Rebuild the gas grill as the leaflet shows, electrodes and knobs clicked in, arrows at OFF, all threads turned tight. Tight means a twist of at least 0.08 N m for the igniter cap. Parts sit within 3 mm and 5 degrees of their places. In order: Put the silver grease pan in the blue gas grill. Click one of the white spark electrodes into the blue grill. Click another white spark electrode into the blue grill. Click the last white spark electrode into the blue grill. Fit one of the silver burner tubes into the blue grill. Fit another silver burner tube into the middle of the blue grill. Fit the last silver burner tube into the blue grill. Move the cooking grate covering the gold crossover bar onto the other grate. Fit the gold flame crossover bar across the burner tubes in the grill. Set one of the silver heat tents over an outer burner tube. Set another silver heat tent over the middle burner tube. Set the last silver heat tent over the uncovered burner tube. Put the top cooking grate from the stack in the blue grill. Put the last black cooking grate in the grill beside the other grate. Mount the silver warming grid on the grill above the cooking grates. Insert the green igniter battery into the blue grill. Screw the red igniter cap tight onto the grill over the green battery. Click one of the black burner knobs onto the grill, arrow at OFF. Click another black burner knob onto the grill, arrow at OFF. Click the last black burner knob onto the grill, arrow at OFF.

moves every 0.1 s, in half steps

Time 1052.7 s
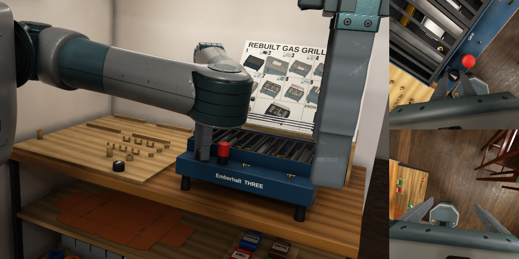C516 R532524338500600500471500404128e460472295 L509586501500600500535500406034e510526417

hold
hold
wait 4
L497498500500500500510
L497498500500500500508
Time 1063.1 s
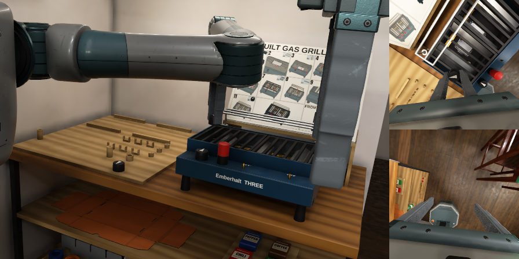C516 R532524338500600500471500404128e460472295 L519569532500600501532501405034e519513448

L529498408500546500500
L531498407500546500500
L535498405500544500500
L536498404499544501500
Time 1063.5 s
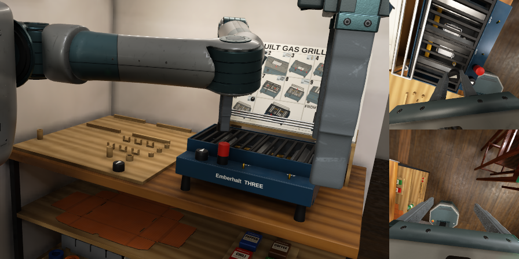C516 R532524338500600500471500404128e460472295 L525569516500600501505501400034e516514432

L539498401497546500500
L541500399499546499500
L542508401499544499500
L541518405500542500500
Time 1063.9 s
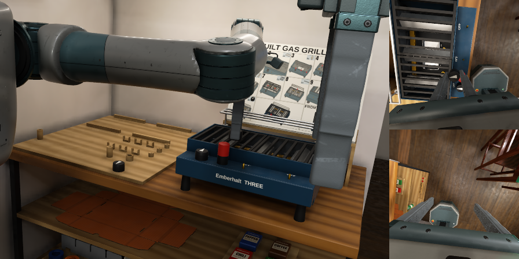C516 R532524338500600500471500404128e460472295 L532569498500600501478501403034e511515417

L531536426500536500500
L520552452500530500500
L508552477499518499500
L503540492
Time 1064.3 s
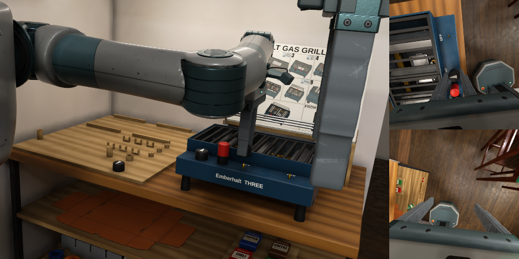C516 R532524338500600500471500404128e460472295 L536577488500600501459501409034e507520409

L499522499
L499508501
hold
hold
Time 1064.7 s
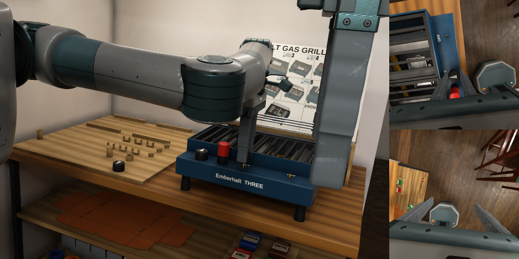C516 R532524338500600500471500404128e460472295 L536580488501600500459501409034e506522409

hold
hold
hold
L497498503
hold
hold
L499498501
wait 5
L499502501
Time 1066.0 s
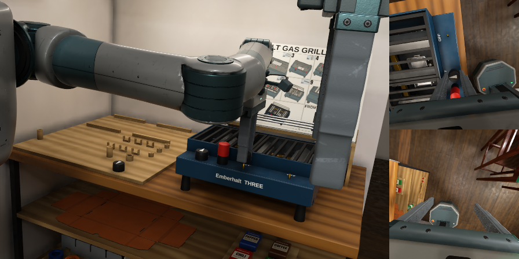C516 R532524338500600500471500404128e460472295 L536580488501600500459501409034e507522409

L500504503499502501500
L500508503
L499510501
L499512501
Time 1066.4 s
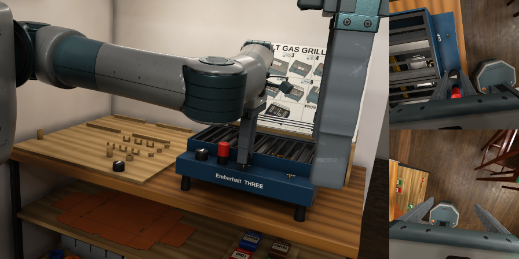C516 R532524338500600500471500404128e460472295 L537582489500600500458500409034e507522410

L497510500
L497510500
L497510500
L497510500
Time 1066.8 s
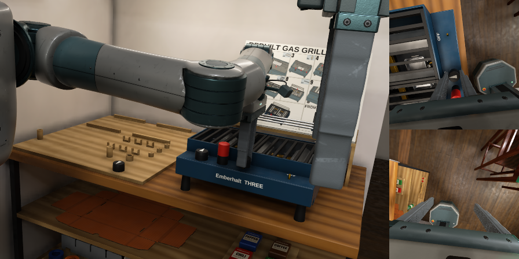C516 R532524338500600500471500404128e460472295 L537584489500600500458500409034e507524410

L499508501
L499506501
L497506500
L497506500
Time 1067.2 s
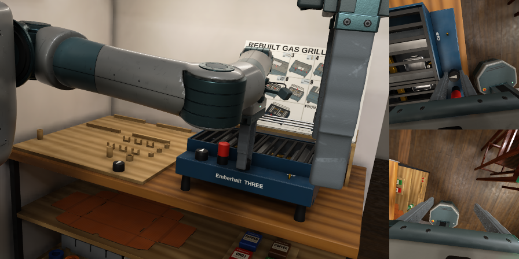C516 R532524338500600500471500404128e460472295 L537585489500600500458500409034e507525410

L497510500
L497512500
L497516500
L497518500
L497522500
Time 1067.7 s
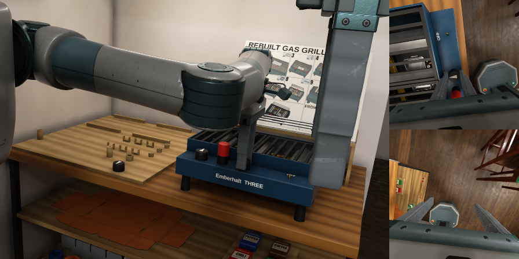C516 R531524338500600500471500404128e460472295 L537585489500600500458500409034e507525410

L499498501500500500500
hold
hold
L499498501500500500500
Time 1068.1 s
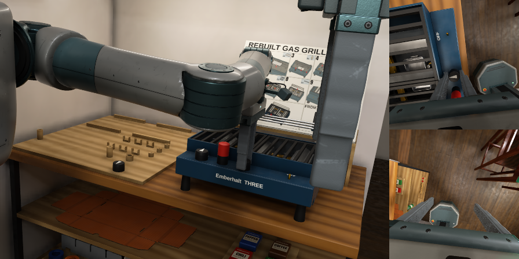C516 R532525338500600500471500404128e460472295 L537585489500600500458500409034e507525410

hold
hold
L499498499
L499496499
L499494499
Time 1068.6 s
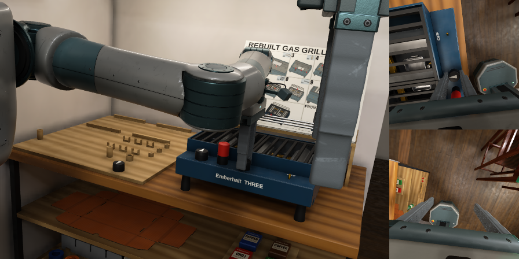C516 R532524338500600500471500404128e460472295 L537585489500600500458500409034e507525410

L499492499
hold
hold
L497498500
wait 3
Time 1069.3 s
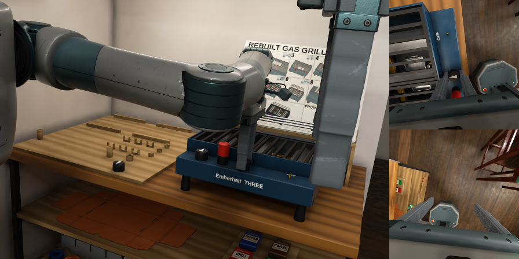C516 R532524338500600500471500404128e460472295 L537585489500600500458500409034e507525410

hold
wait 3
L497498500500500500510
L497498500500500500508
hold
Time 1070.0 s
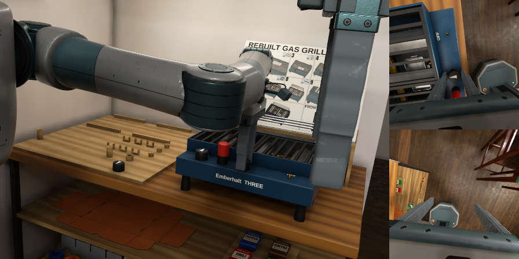C516 R532524338500600500471500404128e460472295 L537585489500600500458500409042e507525410

hold
L500494500
L500480500
L499462501
L494438506500496503500
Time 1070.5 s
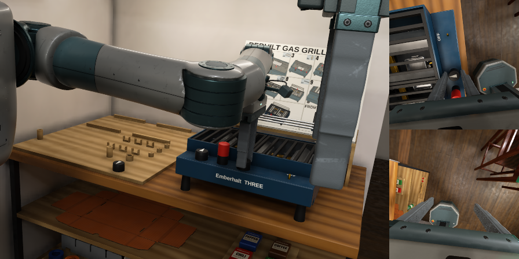C516 R532524338500600500471500404128e460472295 L537583489500600500458500409042e507523410

L487420516500494503500
L466416543501490504500
L445428572501486504500
L427452597503484506500
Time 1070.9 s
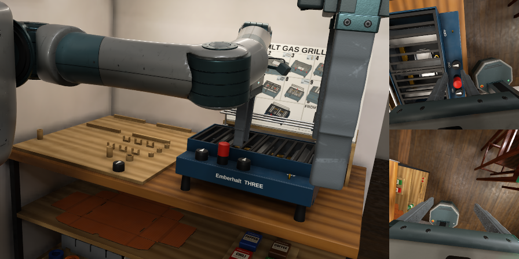C516 R532524338500600500471500404128e460472295 L532569495498600501463500407042e509515415

L416474605501482507500
L407490605501482507500
L400494601501480507506
L390496591503480508500
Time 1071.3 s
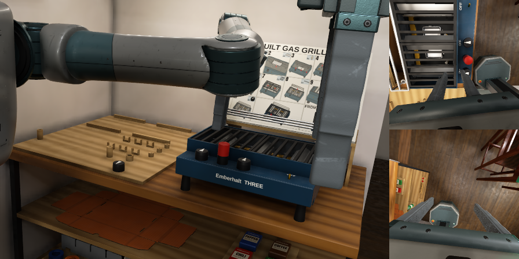C516 R532524338500600500471500404128e460472295 L517566513494600501473499404042e515513430

L382496580503480508500
L372498564503480508500
L366498547503480508500
L362498529501478510500
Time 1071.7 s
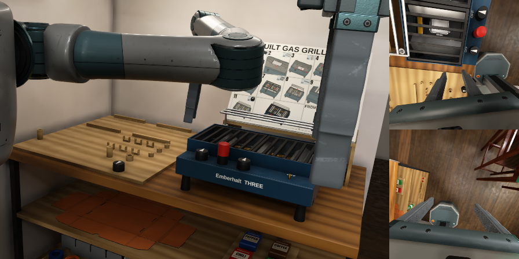C516 R532524338500600500471500404128e460472295 L496566526490599501485500401048e519513443

L359502515501478510500
L357508499501480510500
L359518489500480508500
L364534481500480508500
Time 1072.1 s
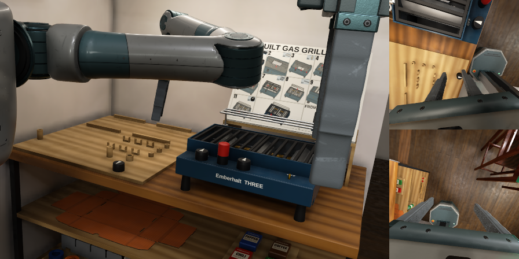C516 R532524338500600500471500404128e460472295 L472568527485599500498500400048e520513453

L374554477500482508500
L392576478500484508500
L415590481500484508500
L443592486499486507500
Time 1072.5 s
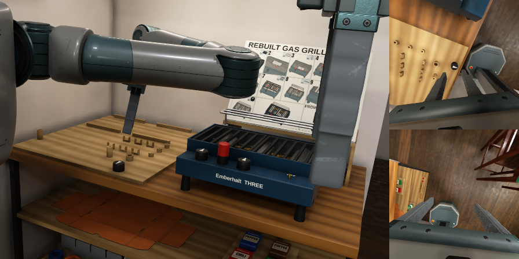C516 R532524338500600500471500404128e460472295 L453580524481598498508500400048e520522462

L466582492500490506500
L484562496
L493542496
L497522497
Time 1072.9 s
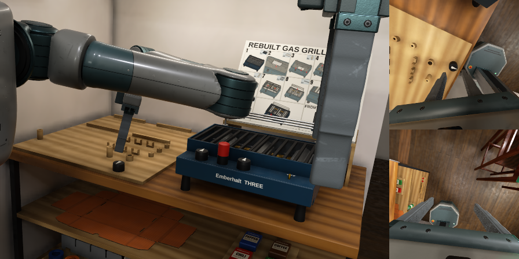C516 R532524338500600500471500404128e460472295 L449592523479598497513500401048e519533463

hold
hold
hold
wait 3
L497518500
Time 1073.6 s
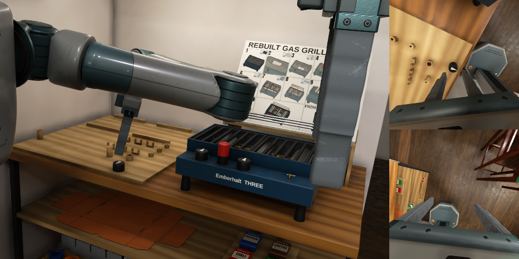C516 R532524338500600500471500404128e460472295 L449594523479598497513500401048e519534462

L497538503500498500500
L497554503
L499558501
L497552500500500497500
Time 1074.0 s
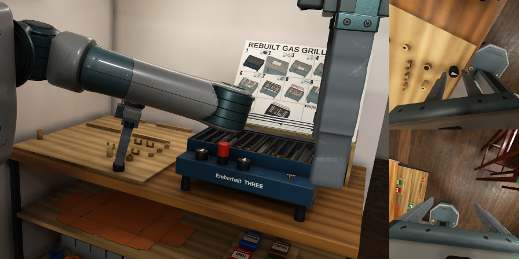C516 R532524338500600500471500404128e460472295 L449603523479598497514500401048e518540462

L499538499
L497522500
hold
hold
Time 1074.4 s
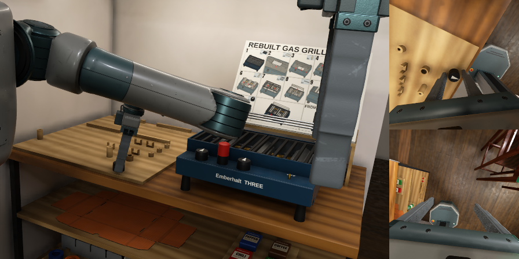C516 R532524338500600500471500404128e460472295 L449607523480598497514500401048e517544462

L499498499500500500460
L499498499500500500460
L499498499500500500461
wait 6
L497498497
hold
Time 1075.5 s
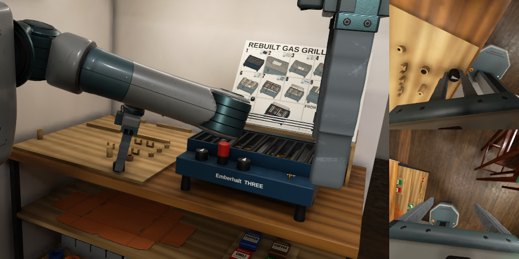C516 R532524338500600500471500404128e460472295 L449607523480598497514500401035e517544461

hold
hold
L497482500500496500500
L499462499500492500500
